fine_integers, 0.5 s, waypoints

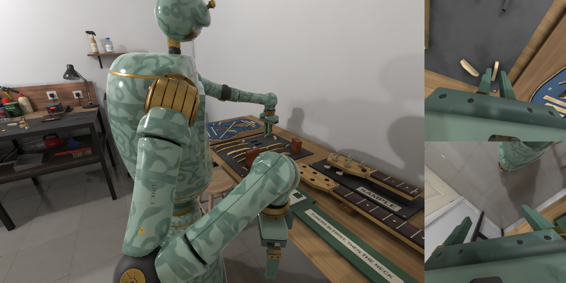R 242 -361 86, -1 1 -100, 18 98 1, 110. L 546 450 24, 0 0 -100, -52 86 0, 18. Base. Camera 101 -662 511, 7 90 -42, 99 -10 -4
24158,-36073,8574,-2791,-31227,-98,11000,54626,44961,2393,-8422,30258,-16,1795,0,0,0

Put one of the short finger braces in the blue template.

24164,-36099,8562,-2791,-31226,-99,11000,54660,44872,1807,-8422,30251,-22,1795,-15,13,2
